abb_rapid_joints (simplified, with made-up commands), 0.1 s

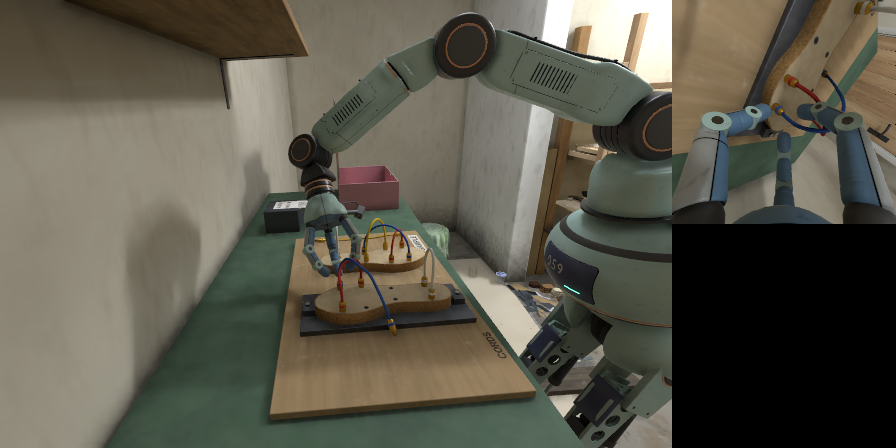R joints 10 54 67 38 74 -119, 571 40 86, -15 61 -78, 4 79 61, 36, tips 0 -26 146, 22 13 146, -23 13 146. Torso joints 290. Base. Camera 593 605 393, -4 -93 -36, -100 6 -5
MoveAbsJ [10.1,53.9,67.4,37.6,74.0,-119.2], v10, fine, tool0;
g_MoveTo 35.9;
Set_thumb [0.0,-25.8,146.3];
Set_index [22.1,12.7,145.9];
Set_middle [-22.9,13.3,146.3];
Set_torso [289.5];
Set_base [0.0,0.0,0.0];

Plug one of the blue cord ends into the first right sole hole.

MoveAbsJ [12.6,50.4,74.4,43.9,69.8,-118.1], v300, fine, tool0;
g_MoveTo 42.4;
Set_thumb [0.0,-25.8,146.2];
Set_index [28.9,17.3,145.9];
Set_middle [-23.6,13.5,146.5];
Set_base [0.0,-0.1,0.0];
